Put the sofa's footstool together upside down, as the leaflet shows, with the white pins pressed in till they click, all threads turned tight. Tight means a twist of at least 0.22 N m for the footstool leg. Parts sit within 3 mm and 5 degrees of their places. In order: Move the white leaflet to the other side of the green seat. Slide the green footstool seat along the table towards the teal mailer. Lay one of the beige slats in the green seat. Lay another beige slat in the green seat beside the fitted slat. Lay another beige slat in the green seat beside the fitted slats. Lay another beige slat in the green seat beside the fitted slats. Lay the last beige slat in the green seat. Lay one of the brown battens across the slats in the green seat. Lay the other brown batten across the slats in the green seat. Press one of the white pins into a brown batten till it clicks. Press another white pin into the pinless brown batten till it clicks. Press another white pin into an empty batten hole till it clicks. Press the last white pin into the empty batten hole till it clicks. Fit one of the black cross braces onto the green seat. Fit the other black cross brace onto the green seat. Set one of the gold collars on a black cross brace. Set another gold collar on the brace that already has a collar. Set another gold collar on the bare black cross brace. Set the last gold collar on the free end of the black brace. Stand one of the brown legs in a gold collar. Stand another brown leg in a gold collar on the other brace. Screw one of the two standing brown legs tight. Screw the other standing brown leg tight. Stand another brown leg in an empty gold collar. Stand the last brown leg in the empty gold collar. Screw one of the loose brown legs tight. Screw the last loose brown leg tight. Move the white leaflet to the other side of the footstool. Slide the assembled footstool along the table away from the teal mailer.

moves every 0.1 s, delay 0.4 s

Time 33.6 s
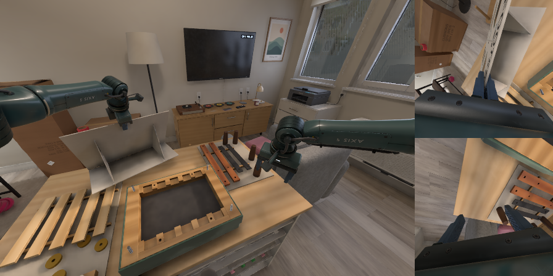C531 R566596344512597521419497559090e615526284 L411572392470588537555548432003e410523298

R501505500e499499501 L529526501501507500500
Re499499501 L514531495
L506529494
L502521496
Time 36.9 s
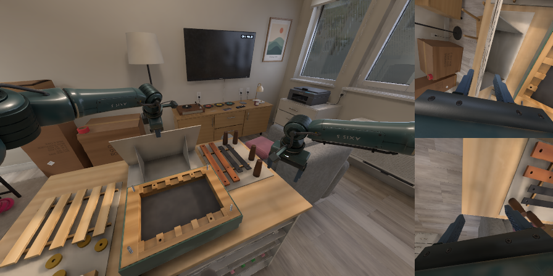C531 R578601349512598512429500571090e616529285 L443575390481586547534550421044e417522302

L456495470
L456495470
L455495470
L455495470e471508462
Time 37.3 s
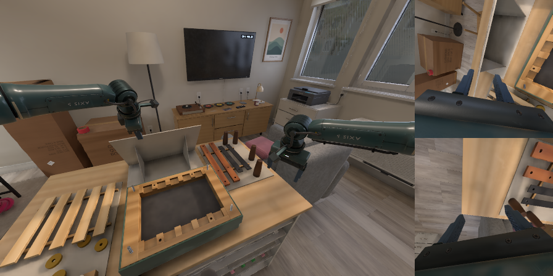C531 R578601349512598512429500571090e616529285 L425571376480586547534551421044e397518287

L456495470499500500500e474510462
L457495469e476514461
L462499466496500500500
L471506462491501500500
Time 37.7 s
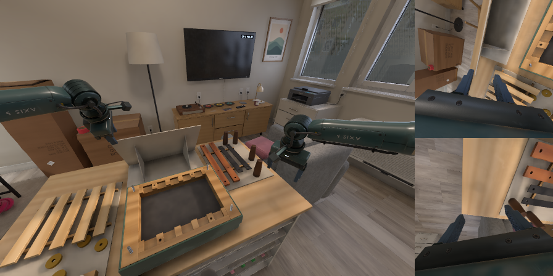C531 R578601349512598512429500571090e616529285 L408570365480586547534551421044e385521275

L488512462486503499500
L508517467483503499500
L522520473482503499506
L528522476481504500500
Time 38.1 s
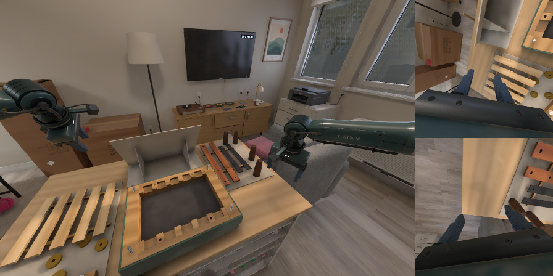C531 R578600349512598512429500571090e616529285 L392569351481588544534548419044e375526259

L528522477481503499500
L528520478482503499500e509490518
L523517482485503499500
L517512487490502499500
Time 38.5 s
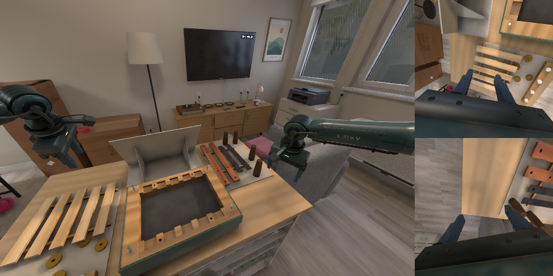C531 R578601349513598512429500571090e616529285 L396576337484596522530526408050e374528256

L510507492494501499500
L504502496497501500500
L501500499
hold
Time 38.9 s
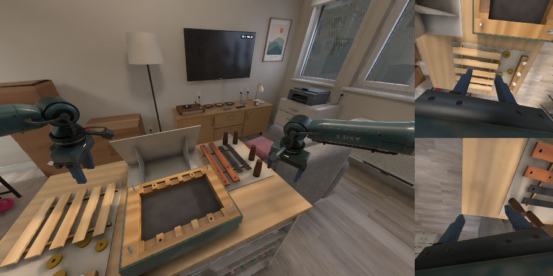C531 R578601349513598512429500571090e616530285 L407585329485599499526503403050e378525264

hold
B500501505
B500505519
B500510537
B499513547
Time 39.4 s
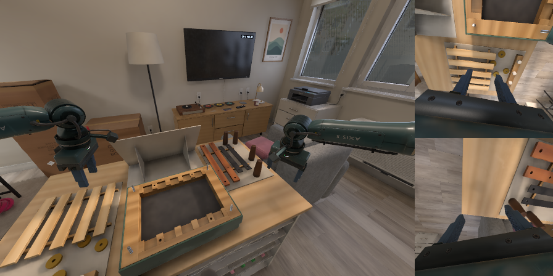C531 R578601349513598512429500571090e616530285 L408585328485599496525500403050e378525265

B499513545
R500500500 B500509530
hold
hold
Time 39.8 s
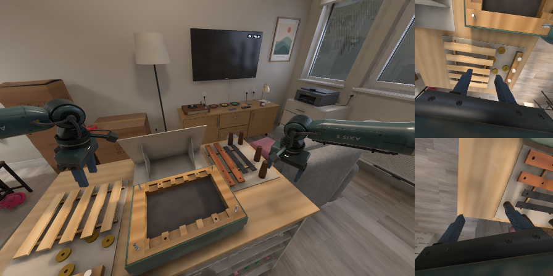C531 R578601349512599512429500571090e615530285 L408585328485599496525500403050e378525265

hold
L500500500
hold
hold
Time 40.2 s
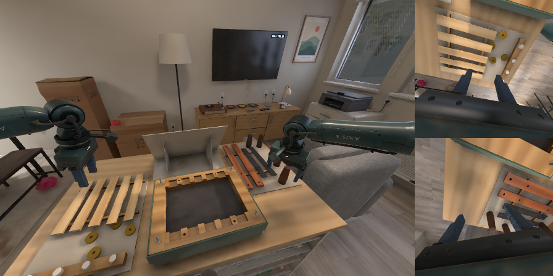C531 R578601349513598512429501571090e616529285 L408585328486599496525500403050e379525265

hold
hold
R513500501500504500460 L501504502500505500497
R527500502500509501500 L502509503501510501500
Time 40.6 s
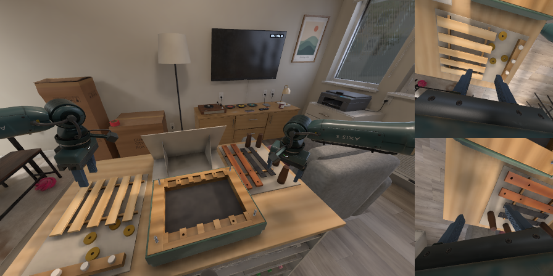C531 R578601349513598512429500571090e616530285 L408585328486599496525500403050e378525265

R540501502499514501500 L504513504501514502500
R544501502499515501500 L504514505501517502500
R539501502500514501500 L505516507501519501500
R528501502500510501500 L505516506501519501500
R515501501500505500500 L505516506501518502500e500509504
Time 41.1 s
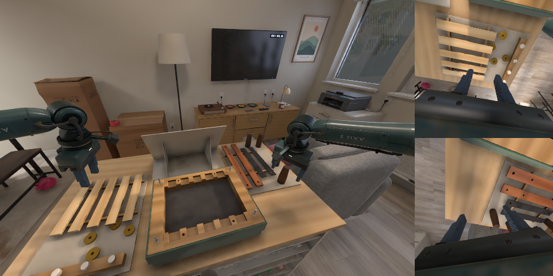C531 R583601349513599511434500575079e618530283 L409587329485599498518501402047e378526266

L505516506501518502500
L505516506501519501500
R499499500500500500500 L505516506501519501500
L505516506501518501500
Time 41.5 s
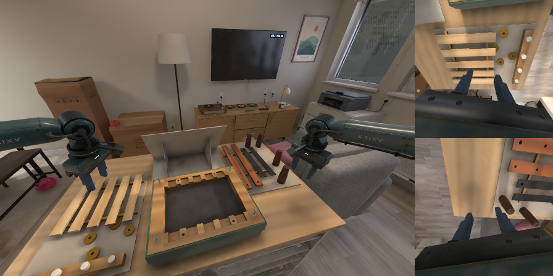C531 R600601350513599508450500587050e622532278 L411594331482598504489502401047e379528268

R500500500 L505516507501518502500
L505516506501519502500
L505516506501519501500
L505516506501518501500
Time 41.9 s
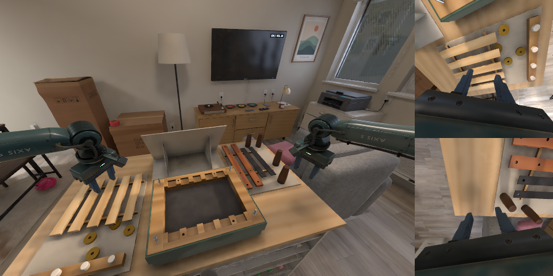C531 R600601350513599508450500587050e622532278 L412600334482598510465503406047e379530269

L505516506502518501500
L506516506502518502500
L506515506501518502500
L506516506501519501500
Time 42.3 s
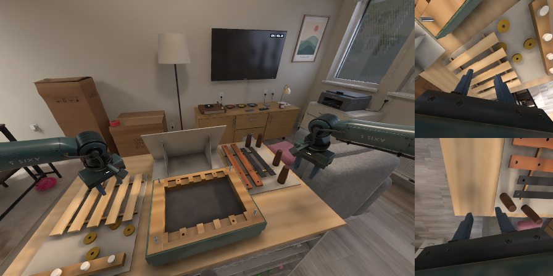C531 R600601350513599508450500587050e622532278 L414607336483597516441503419047e379532271

L505516506501519501500e500510502
L505516505501518502500
L506516506501518502500
L506520506501518501500
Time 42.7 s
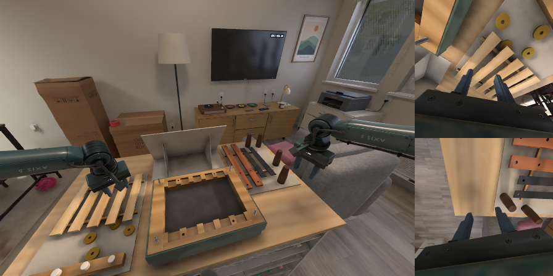C531 R600601350513599508450500587050e622532278 L417614339486596522420502441047e380535273

L506525505501517501500
L504527503501512501500
L502525502501507500500
L501516501
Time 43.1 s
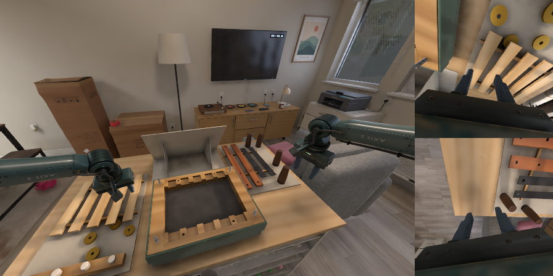C531 R600601350513599508450500587050e622532278 L419621341490596526408500462047e381538274

hold
L500500500500500500500
hold
hold
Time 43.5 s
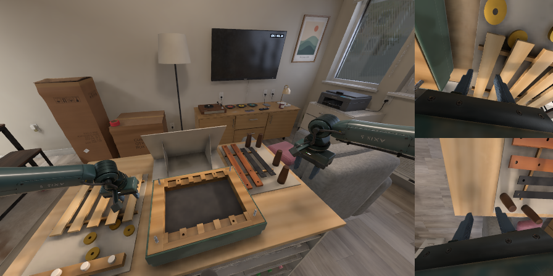C531 R600601350513599508450500587050e622532278 L421632343494596529402500480047e382543277

L497508499500498500500
Re500500500 L494516498500497500500e499512499
L495519498
L498515499
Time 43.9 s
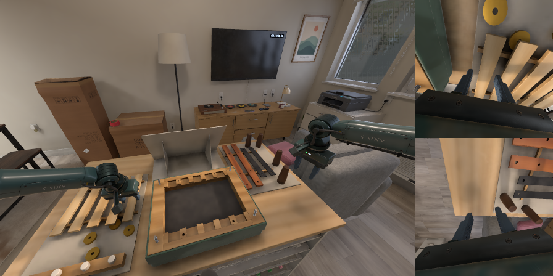C531 R600601350513599508450500587050e622532278 L421633343494596529402500480047e382543277

L501509500
hold
L500500500
L500499500500500500460
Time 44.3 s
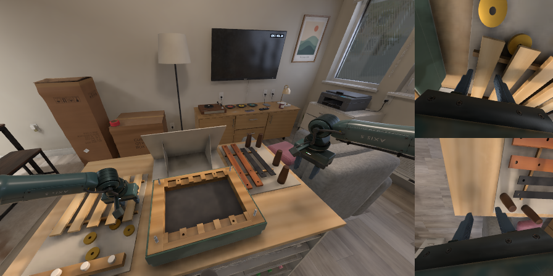C531 R600601350513599508450500587050e622532278 L419639342493596529403500478047e383546277

L500500500500500500460
L500500500500500500460
L500500500500500500463
hold
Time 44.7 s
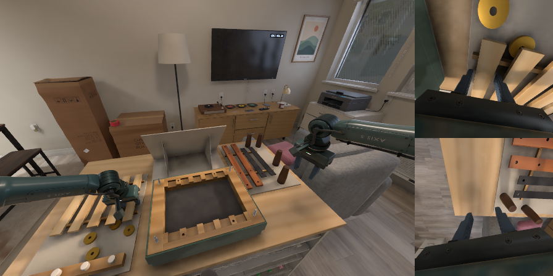C531 R600601350513599508450500587050e622532278 L419640342493596529403500477046e383547278

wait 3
L500485500
L500469500
L500455501
L500448500
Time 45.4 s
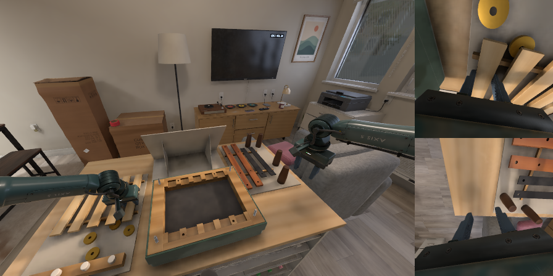C531 R600601350513599508450500587050e622532278 L419640342493596529403500477035e383547278

L500444500
L500444500
L500445500e497481491
L500445500
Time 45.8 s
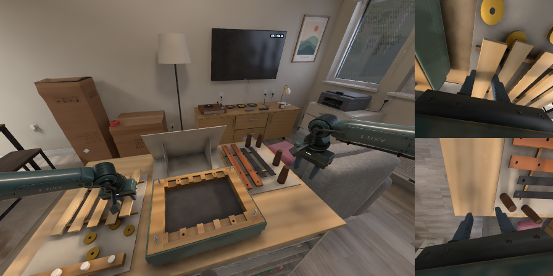C531 R600601350513599508450500587050e622532278 L419629342493596529403500477035e381543275

L501445500500500501500
L503446500
L514450500
L527458498
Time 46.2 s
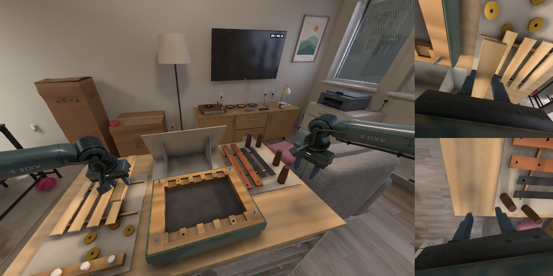C531 R600601350513599508450500587050e622532278 L419606342494596529403500477035e378536269

L541474496
L550490495e521484526
L555500495e525484529
L556503495500499500500e528486530
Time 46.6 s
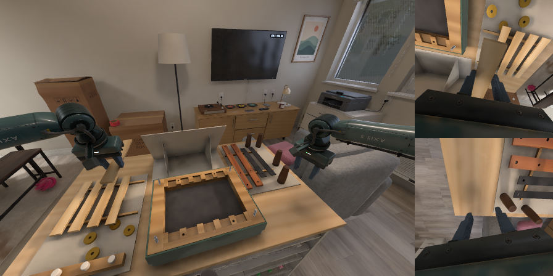C531 R600601350513599508450500587050e622532278 L422583342493596529403500477035e378530268

L556505495e532489531
L555505495e535490530
L555504495e537491528
L555504494e542492527
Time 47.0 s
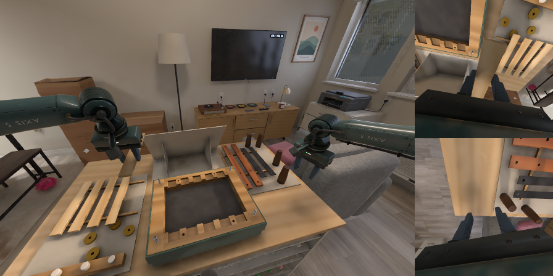C531 R600601350513599508450500587050e622532278 L442576340493596529403499477035e387523278

L555504494
L555504495
L555504495
L555504494
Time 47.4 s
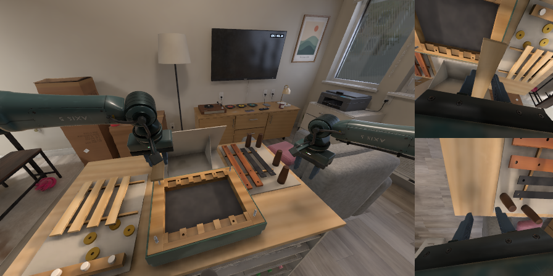C531 R600601350513599508450500587050e622532278 L465578338492596528403499476035e402518291

L555503494501499499500
L555504495e553499509
L555506495
L553510495500500500500
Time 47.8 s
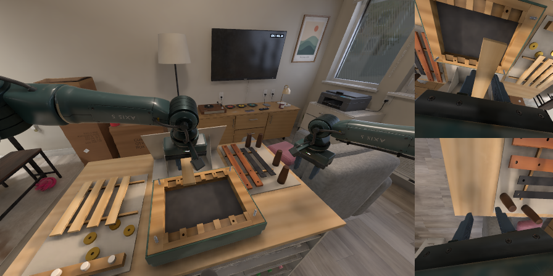C531 R600601350513599508450500587050e622532278 L491580336492596528403499476035e427517303

L545523495
L535535497
L520542499
L508542500
